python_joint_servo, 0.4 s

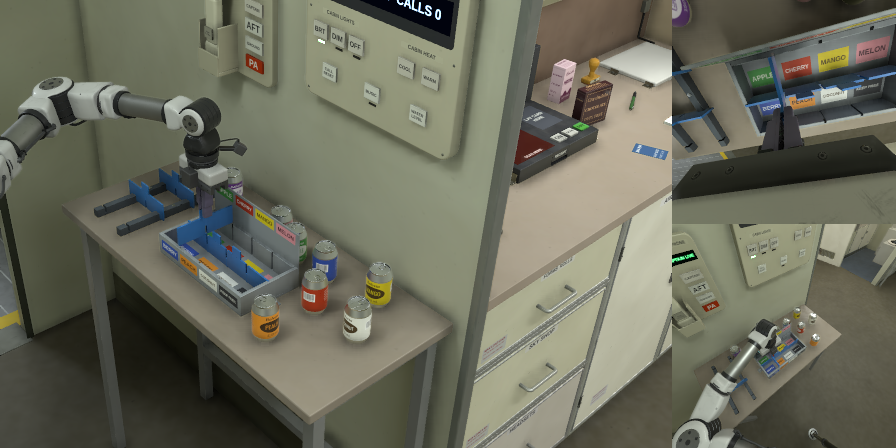R joints -47 95 81 110 83 97 108, 701 -69 119, 0 0 -100, 14 -99 0, 3. Torso joints 628. Base. Camera 5 -1488 1152, 49 67 -56, 82 -57 4
arm.servo_j([-0.812, 1.649, 1.408, 1.912, 1.441, 1.694, 1.884])
arm.gripper.move(0.003)
torso.move(0.628)
base.move(0.000, 0.000, 0.000)

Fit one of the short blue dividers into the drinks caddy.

arm.servo_j([-0.806, 1.646, 1.422, 1.903, 1.457, 1.688, 1.890])
arm.gripper.move(0.000)
